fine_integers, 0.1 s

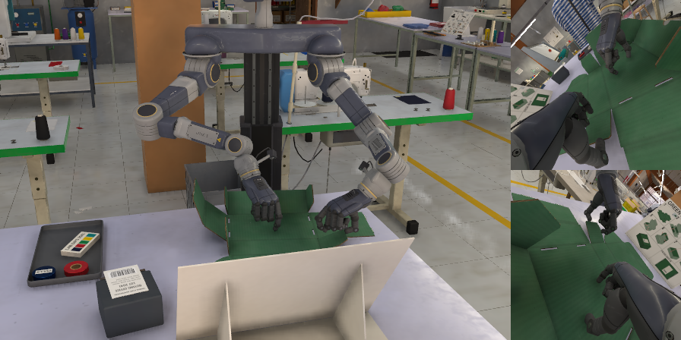R 521 -11 13, 1 0 -100, 82 57 1, 41, tips 11 9 120, 15 86 121, 7 43 74, -10 40 66, -21 39 60. L 629 169 31, 3 -15 -99, -20 97 -15, 32, tips 15 -14 108, 16 -79 107, 6 -43 74, -10 -40 66, -21 -39 60. Base. Camera 1942 -95 732, -93 3 -36, 4 100 0
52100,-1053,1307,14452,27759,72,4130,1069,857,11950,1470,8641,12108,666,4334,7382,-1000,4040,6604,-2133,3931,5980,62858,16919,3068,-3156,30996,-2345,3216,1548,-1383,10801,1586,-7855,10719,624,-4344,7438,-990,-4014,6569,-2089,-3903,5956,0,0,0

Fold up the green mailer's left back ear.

51947,-1208,-104,14415,27885,7,4571,1133,657,12032,1580,9051,12187,667,4335,7392,-1003,4044,6614,-2110,3932,5985,62997,15148,4592,-3151,31022,-2434,2654,1534,-1858,10513,1550,-7855,10709,624,-4367,7386,-994,-4015,6583,-2142,-3893,5898,1,-7,-4
